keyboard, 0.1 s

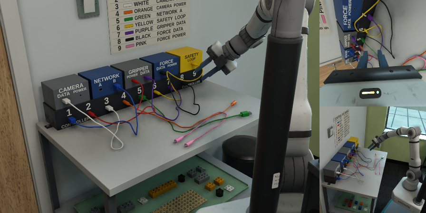R 143 432 1231, -72 66 23, 65 75 -13, 28. Camera 574, -1 42 91, 100 2 0

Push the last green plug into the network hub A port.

> d9 s4 k1 e3 l3
